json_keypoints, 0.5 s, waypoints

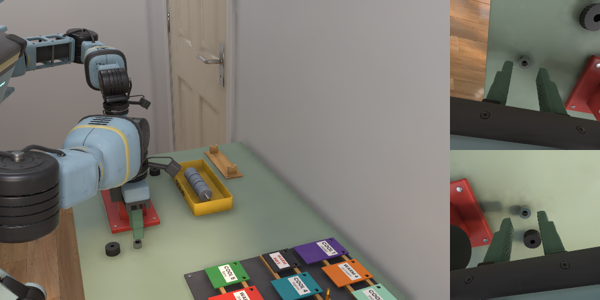R 458 -134 849, 0 0 -100, 26 -96 0, 33. L 385 251 848, 1 0 -100, 27 -96 0, 33. Base. Camera 564 -938 1381, 9 91 -41, 100 -10 0
{"right": {"points": [457.9, -134.4, 968.9, 451.1, -108.9, 848.9, 465.0, -160.1, 848.9]}, "left": {"points": [384.6, 251.1, 968.1, 392.3, 225.6, 848.2, 378.3, 276.3, 848.1]}, "base": [0.0, 0.0, 0.000]}

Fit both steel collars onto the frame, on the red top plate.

{"right": {"points": [456.8, -134.6, 933.3, 453.3, -118.7, 813.3, 462.0, -150.6, 813.3]}, "left": {"points": [384.8, 251.0, 933.9, 389.0, 235.9, 813.9, 380.3, 267.3, 814.0]}, "base": [0.4, -0.3, 0.000]}
